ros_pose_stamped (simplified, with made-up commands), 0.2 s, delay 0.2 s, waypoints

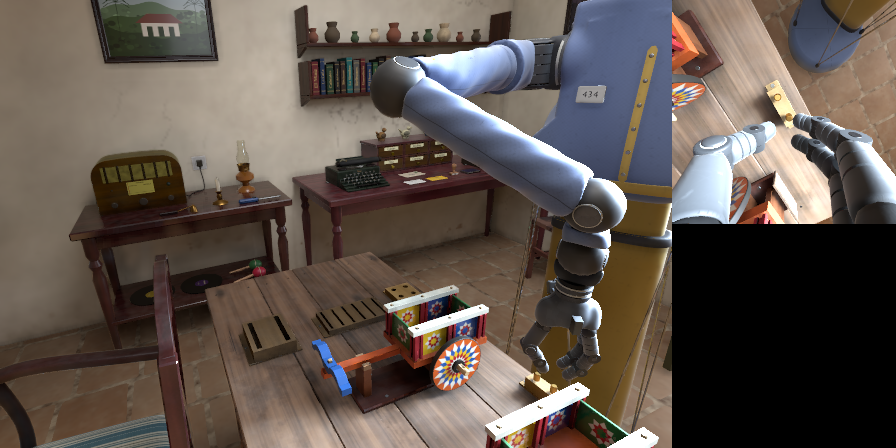R 583 65 108, -8 -6 -99, -58 81 0, 20, tips 0 -22 177, 15 21 178, -15 21 178. Base. Camera 1353 223 676, -66 -67 -34, -70 71 -4
pose: {position: {x: 0.5826, y: 0.0645, z: 0.1078}, orientation: {x: 0.306, y: -0.951, z: 0.014, w: 0.048}}
gripper: {position: 0.0205}
thumb: {thumb_x: 0.0000, thumb_y: -0.0222, thumb_z: 0.1767}
index: {index_x: 0.0152, index_y: 0.0207, index_z: 0.1780}
middle: {middle_x: -0.0152, middle_y: 0.0209, middle_z: 0.1783}
base: {forward: 0.0000, left: 0.0000, turn_left: 0.000}

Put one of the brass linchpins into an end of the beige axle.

pose: {position: {x: 0.5792, y: 0.0724, z: 0.0838}, orientation: {x: 0.326, y: -0.944, z: 0.013, w: 0.050}}
gripper: {position: 0.0206}
thumb: {thumb_x: 0.0000, thumb_y: -0.0225, thumb_z: 0.1768}
index: {index_x: 0.0152, index_y: 0.0208, index_z: 0.1785}
middle: {middle_x: -0.0152, middle_y: 0.0212, middle_z: 0.1784}
base: {forward: 0.0000, left: 0.0001, turn_left: 0.001}
